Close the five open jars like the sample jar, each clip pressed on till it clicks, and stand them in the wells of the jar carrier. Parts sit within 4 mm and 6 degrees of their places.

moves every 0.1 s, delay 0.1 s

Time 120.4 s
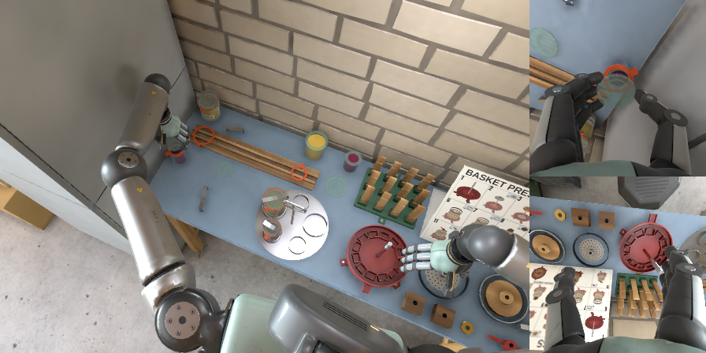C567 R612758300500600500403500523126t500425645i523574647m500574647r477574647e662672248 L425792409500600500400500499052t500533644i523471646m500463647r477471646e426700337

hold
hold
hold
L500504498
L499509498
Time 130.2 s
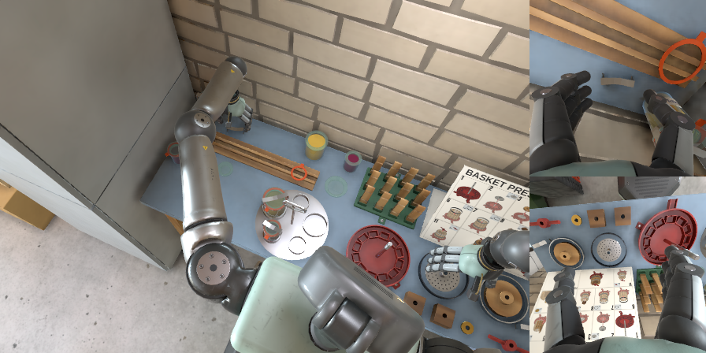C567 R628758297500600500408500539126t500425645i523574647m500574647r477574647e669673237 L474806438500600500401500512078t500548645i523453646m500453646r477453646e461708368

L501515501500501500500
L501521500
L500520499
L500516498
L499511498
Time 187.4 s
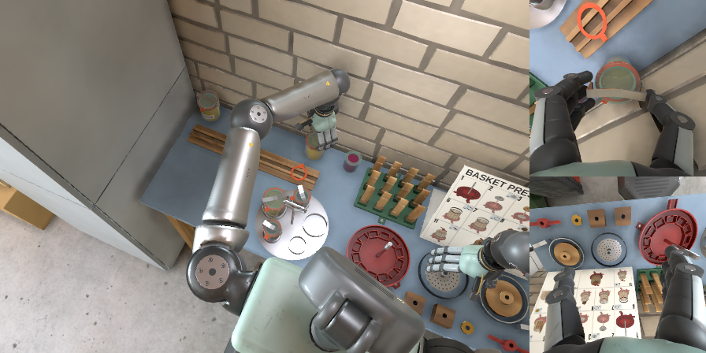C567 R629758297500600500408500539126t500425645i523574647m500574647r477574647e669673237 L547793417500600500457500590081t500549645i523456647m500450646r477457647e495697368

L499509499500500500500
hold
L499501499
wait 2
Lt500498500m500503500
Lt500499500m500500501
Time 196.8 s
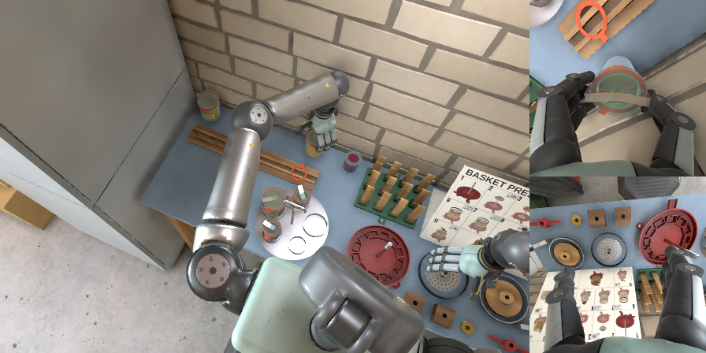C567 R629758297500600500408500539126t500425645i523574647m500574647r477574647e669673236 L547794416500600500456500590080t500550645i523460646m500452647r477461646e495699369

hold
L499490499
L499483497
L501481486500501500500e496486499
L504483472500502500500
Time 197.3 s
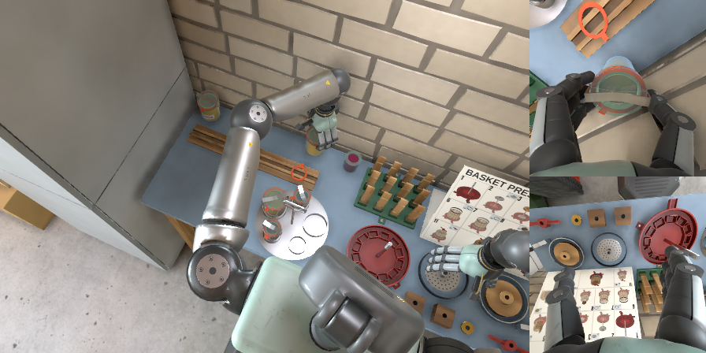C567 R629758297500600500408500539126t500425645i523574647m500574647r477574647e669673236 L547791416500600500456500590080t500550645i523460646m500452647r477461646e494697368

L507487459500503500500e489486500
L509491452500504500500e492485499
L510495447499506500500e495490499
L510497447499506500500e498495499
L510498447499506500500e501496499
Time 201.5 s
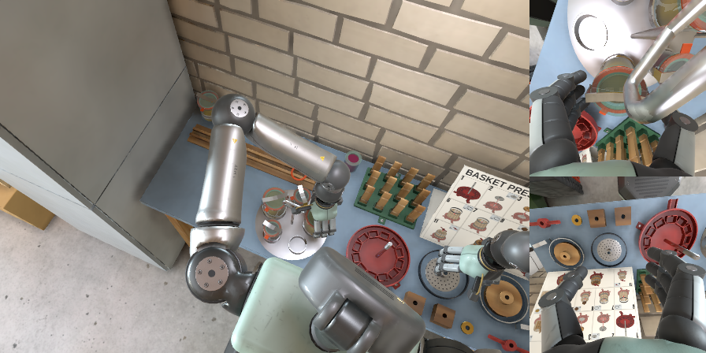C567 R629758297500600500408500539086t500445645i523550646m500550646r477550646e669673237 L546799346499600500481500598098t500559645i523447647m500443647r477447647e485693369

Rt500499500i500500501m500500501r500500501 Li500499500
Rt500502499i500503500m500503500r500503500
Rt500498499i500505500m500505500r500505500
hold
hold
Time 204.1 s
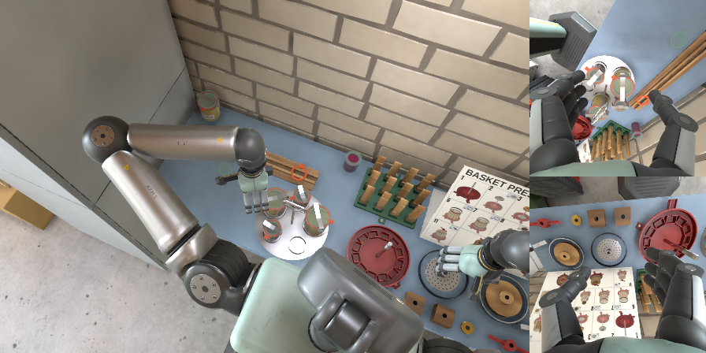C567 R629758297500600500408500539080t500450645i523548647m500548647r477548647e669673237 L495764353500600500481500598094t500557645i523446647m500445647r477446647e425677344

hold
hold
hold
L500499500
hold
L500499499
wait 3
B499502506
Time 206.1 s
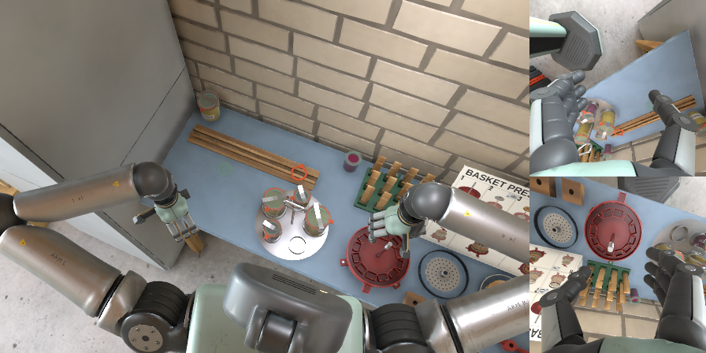C567 R584758323500600500400500505080t500450645i523548647m500548647r477548647e645673278 L439763330500600500448500586094t500557645i523446647m500445647r477446647e380677301

B483527577
B483526575
B485524570
B486522565
B488520556
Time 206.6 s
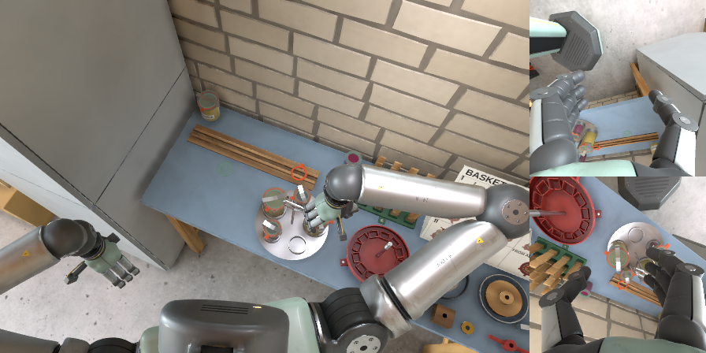C567 R543757332500600500403500477080t500450645i523548647m500548647r477548647e614673306 L402763298500600500426500568094t500557645i523446647m500445647r477446647e353677253

B490517546
B493513536
B495509526
B497505515
hold
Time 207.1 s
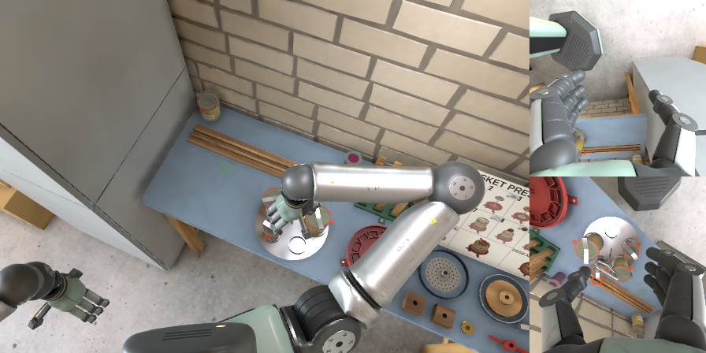C567 R521757332500600500407500463080t500450645i523548647m500548647r477548647e593673318 L387764278500600500418500557094t500557645i523446647m500445647r477446647e344677223

hold
hold
hold
hold
R501501505
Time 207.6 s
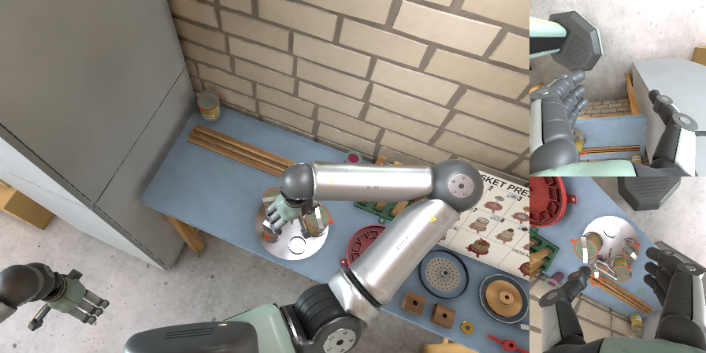C567 R522758332500600500407500463080t500450645i523548647m500548647r477548647e592673318 L387763278500600500417500556094t500557645i523446647m500445647r477446647e344677221

R504504515
R507507526500497500500
R508509534500494500500
R509512542500490500500
R510513548501487500500e490501510
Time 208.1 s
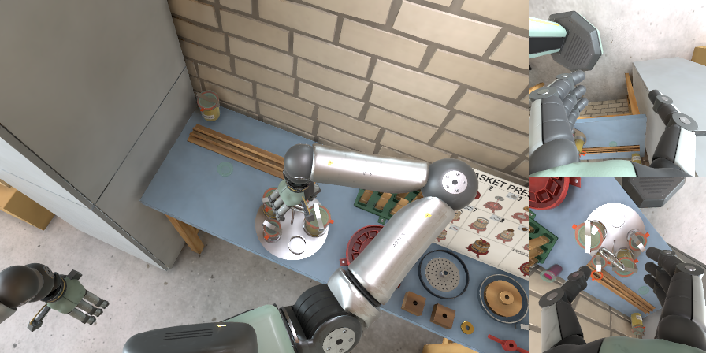C567 R523761343500600500409500459080t500450645i523548647m500548647r477548647e592675320 L387763278500600500417500556094t500557645i523446647m500445647r477446647e344677221

R512513551501484500500e487499512
R511513551501482500500e484499514
R511514550501482500500e481500516
R511515549501481500500e479502517
R510520548501481501500e479509519
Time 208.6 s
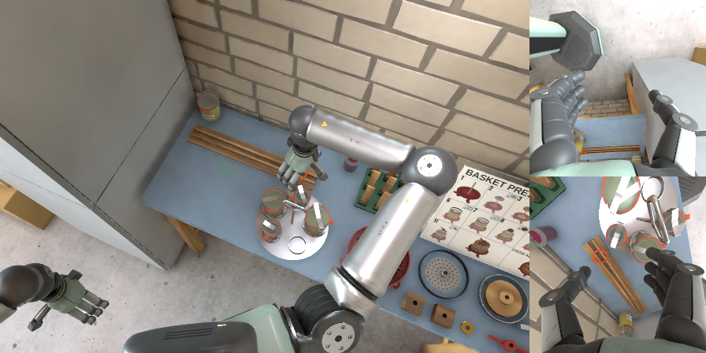C567 R529769373500600499427500431080t500450645i523548647m500548647r477548647e584676327 L387763278500600500417500556094t500557645i523446647m500445647r477446647e344677221

R509527544501481501500e479518521
R508536536501482500500e482528521
R506542528501483500500e485534519
R504543517501486500500e490533514
R501539508501490500500e494528509
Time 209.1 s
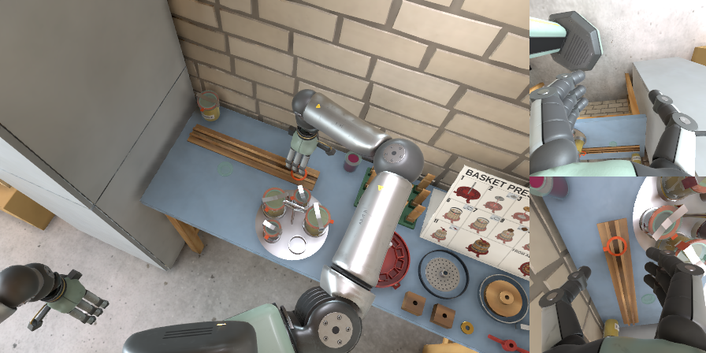C567 R533787394500600499454499411080t500450645i523548647m500548647r477548647e574686337 L387763278500600500417500556094t500557645i523446647m500445647r477446647e344677221

R500530502502494500500e495520506
R499520500501496501500e498513503
R500509499
R500502499
R499499499501500500500
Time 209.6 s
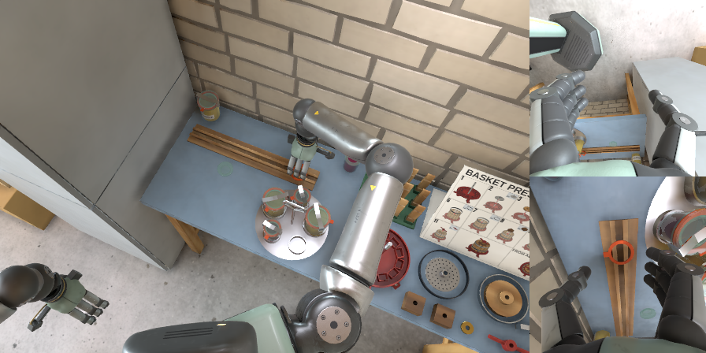C567 R533800395500600499462499408080t500450645i523548647m500548647r477548647e572696340 L387763278500600500417500556094t500557645i523446647m500445647r477446647e344677221

hold
hold
hold
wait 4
R497508498
R496517498e495516504
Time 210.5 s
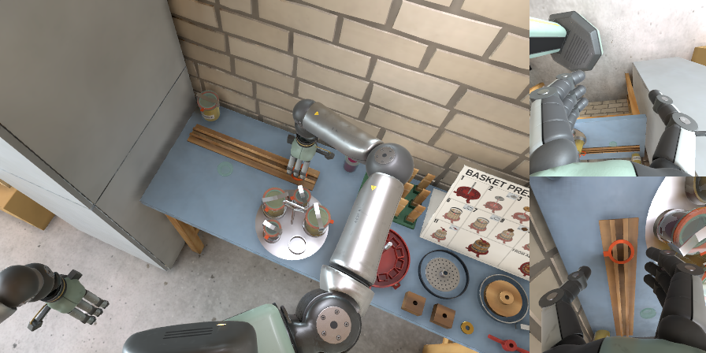C567 R532800395500600500462500408080t500450645i523548647m500548647r477548647e572696340 L387763278500600500417500556094t500557645i523446647m500445647r477446647e344677221

R497523498e495520504
R499526498
R500525499
R500521499
R500515499
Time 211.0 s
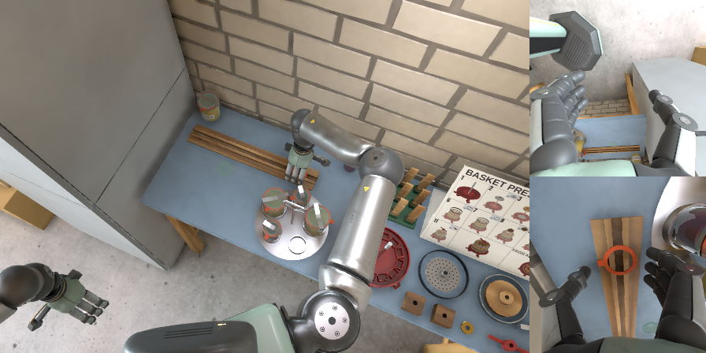C567 R531813395500600500462500408080t500450645i523548647m500548647r477548647e570704341 L387763278500600500417500556094t500557645i523446647m500445647r477446647e344677221

R500509499
R500504499
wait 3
Rt500505500i500497500m500497500r500497500
Rt500507500i500493500m500493500r500493500
Ri500490500m500490500r500490500
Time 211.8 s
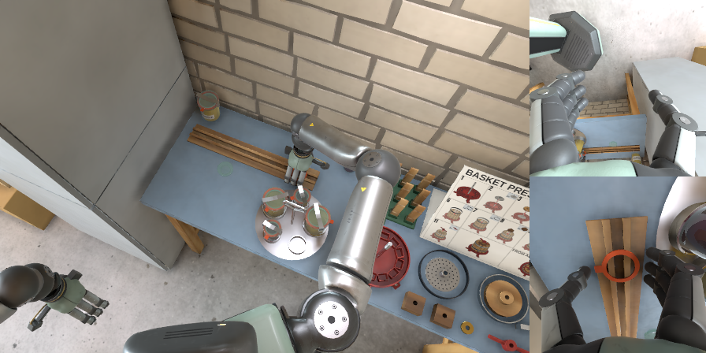C567 R531817395500600500462500408080t500450645i523548647m500548647r477548647e569707342 L387763278500600500417500556094t500557645i523446647m500445647r477446647e344677221

Rt500503500i500495500m500495500r500495500
Rt500502500i500495500m500495500r500495500
Rt500504500
Rt500505500
Rt500502500i500499500m500499500r500499500
hold
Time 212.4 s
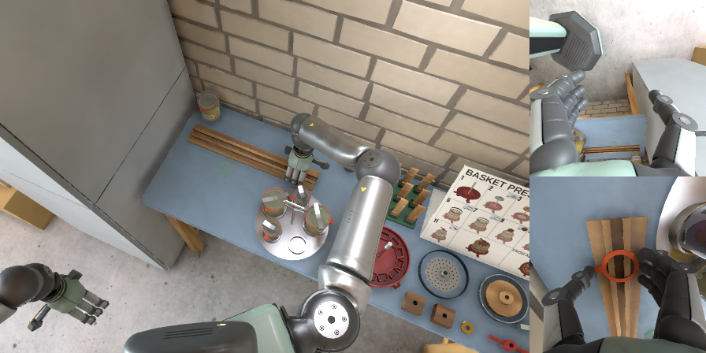C567 R531817395500600500462500408065t500457645i523539647m500540647r477539647e569707342 L387763278500600500417500556094t500557645i523446647m500445647r477446647e344677221

Rt500501500i500499500m500497500r500499500
Rm500498500
hold
R500495499t500502500i500499500r500499500
R500488499
R505480499500498500500
R513473500500495500500i500499500m500498500r500499500
R525471502500491500500
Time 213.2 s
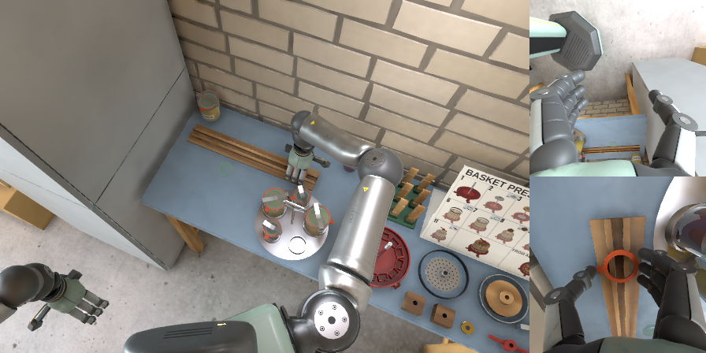C567 R532813395500600500463500407062t500459645i523537647m500539647r477537647e570705341 L387763278500600500417500556094t500557645i523446647m500445647r477446647e344677221

R536474504500486500500
R544480505500483500500i500499500r500499500
R546485505499482500500t500502500
R546487506499482500500
R547488506500481500500i500499500m500498500r500499500
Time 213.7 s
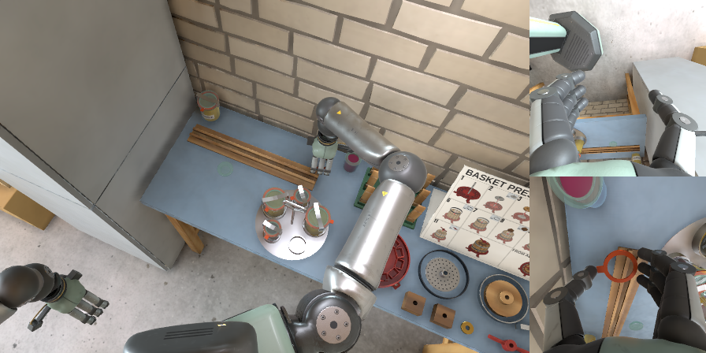C567 R551801398500600500488500401060t500459645i523537647m500538647r477537647e580699336 L388763278500600500417500556094t500557645i523446647m500445647r477446647e344677221

R546489505500483500500
R541489505501486500500e505503497
R533492503501490499500i500499500r500499500e504506498
R524495501500494499500
R514496501500497500500
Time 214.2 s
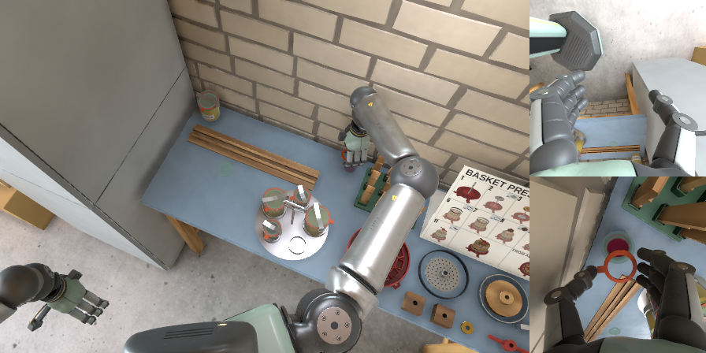C567 R574795402500600500516500401059t500460645i523536647m500537647r477536647e585698332 L388763278500600500417500556094t500557645i523446647m500445647r477446647e344677221

R507497501i500499500m500498500r500499500
R504498501500501500500
Rt500499500i500498500m500497500r500498500
hold
R503499501500505501500t500499500
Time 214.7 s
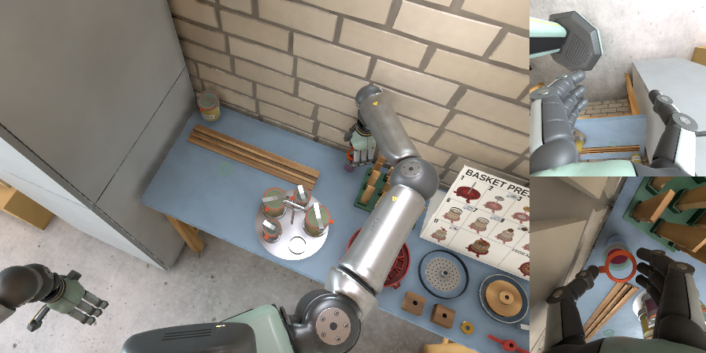C567 R577795402500600500521500402055t500463645i523535647m500536647r477535647e585698332 L387763278500600500417500556094t500557645i523446647m500445647r477446647e344677221

R503499499500511501500
R504499499500516500500t500499500
R504500499500520501500
R504500501500522501500
R506500501499523501500
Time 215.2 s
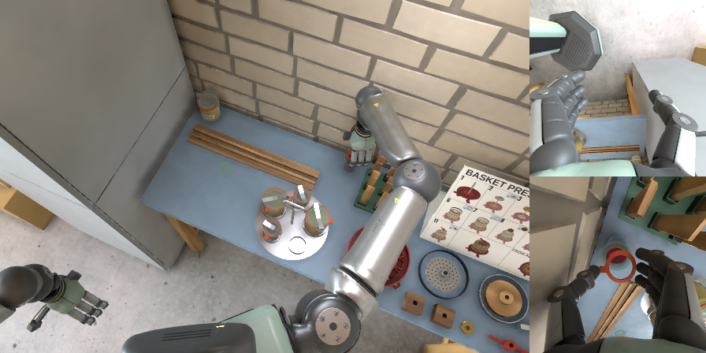C567 R577794401501600501504501400053t500464645i523534647m500535647r477534647e587699331 L387763278500600500417500556094t500557645i523446647m500445647r477446647e344677221

R506500503499523501500
R507501503499523502500
R508501503499523502500
R509501503499523502500
R508501503498523502500
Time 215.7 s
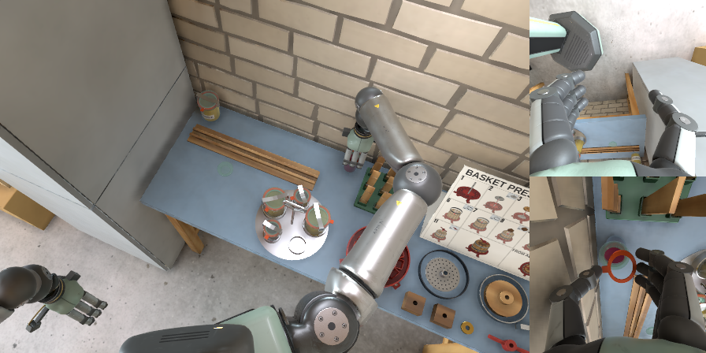C567 R576794401502600502469502405050t500468646i523534647m500535647r477534647e588700331 L387764277500600500417500556094t500557645i523446647m500445647r477446647e344677221

R508501503498523502500
R507501503498523502500
R508501503498523502500
R506501502499522503500
R506501502499521502500
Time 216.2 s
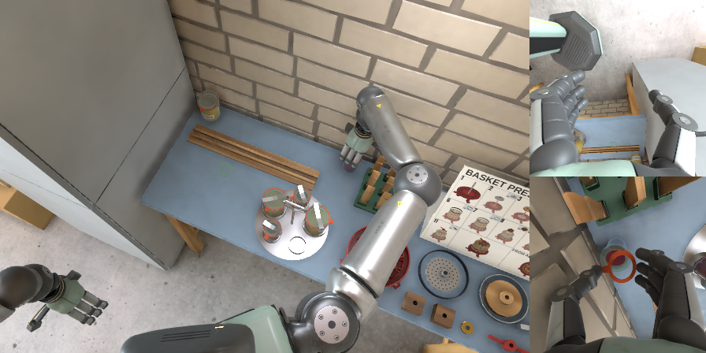C567 R577794401502600501437502423049t500468646i523534647m500535647r477534647e588702331 L387764278500600500417500556094t500557645i523446647m500445647r477446647e344677221

R505500501498521502500
R503500501499521502500t500500499i500496500m500495500r500496500
R502500500499520502500
R501499499499520501500
R499499498500519501500e497499502
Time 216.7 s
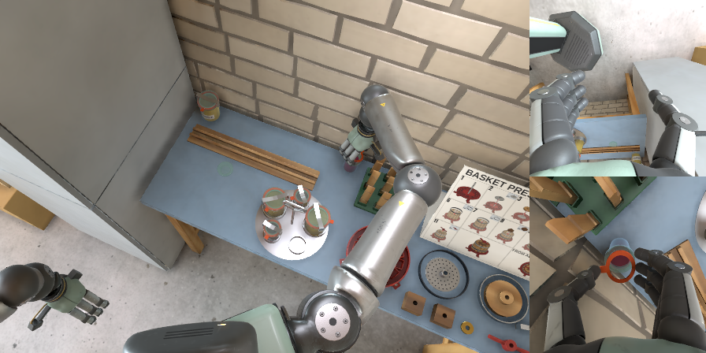C567 R579795402501600501413501451051t500465645i523532647m500533647r477532647e588703331 L388763278500600500417500556094t500557645i523446647m500445647r477446647e344677221

R498498498500519500500t500501500 Le500500501
R499499498500519500500m500498499e498500502
R499499498500519500500
R499497499500519500500e498495503
R500500498500519500500
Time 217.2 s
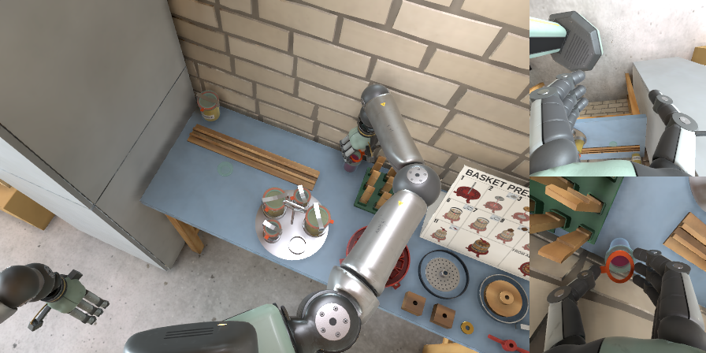C567 R578795401500600500402500482049t500465645i523530647m500532647r477530647e588703331 L388763278500600500417500556094t500557645i523446647m500445647r477446647e344677221

R500499499500518500500
R500499498500519500500
R500499498500519500500
R499498498500518500500
R499498498500518500500e499498502
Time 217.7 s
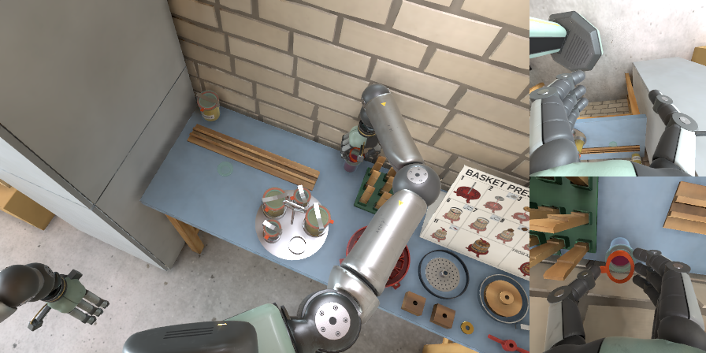C567 R578795401500600500402500521049t500465645i523530647m500532647r477530647e587704331 L388763278500600500417500556094t500557645i523446647m500445647r477446647e344677221

R500499498500519499500
R500499499500519499500e498498503
R500499499500519500500
R499498498501519500500
R500499498501519500500
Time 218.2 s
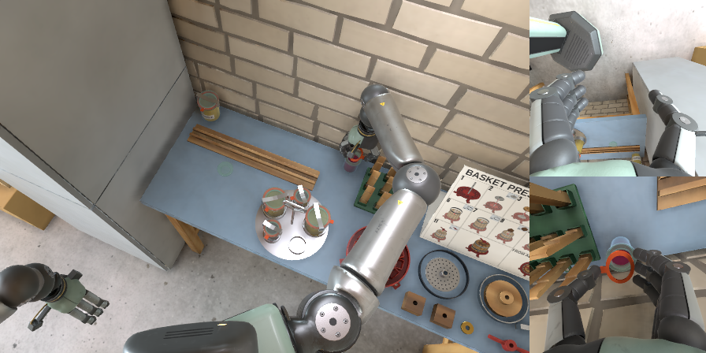C567 R578795401500600500416500554049t500465645i523530647m500532647r477530647e587703331 L387763278500600500417500556094t500557645i523446647m500445647r477446647e344677221

R500499498500514500500
R500499499500507500500
hold
hold
hold
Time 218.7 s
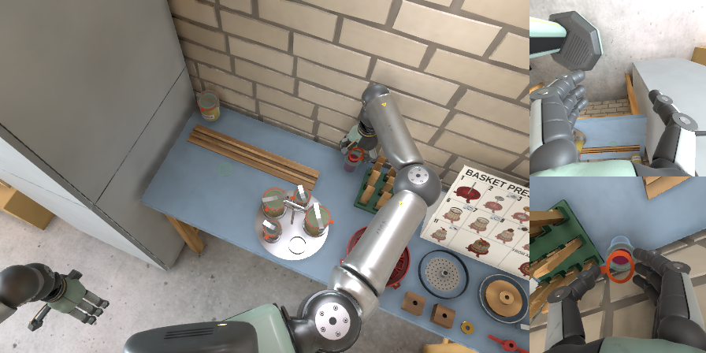C567 R578795401500600500429500570049t500465645i523530647m500532647r477530647e588704331 L387763278500600500417500556094t500557645i523446647m500445647r477446647e344677221

hold
R500503498
R500508498500499500500
R500512498
R500512498
R499509499
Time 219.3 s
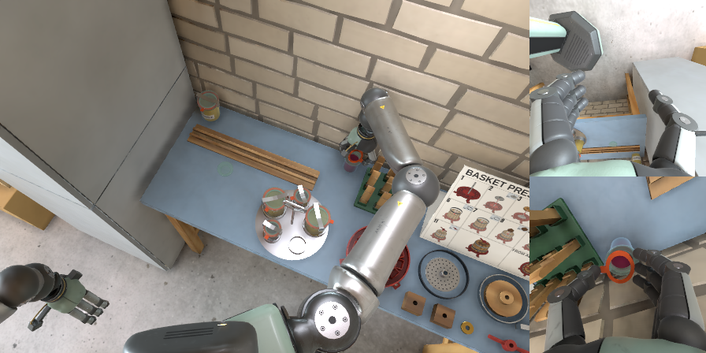C567 R579799401500600500428500570049t500465645i523530647m500532647r477530647e588705331 L388763278500600500417500556094t500557645i523446647m500445647r477446647e344677221

R499505499
hold
R500500498
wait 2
Rt500501500m500499500
Rt500501500m500499500
Rt500499500i500501500m500501500r500501500
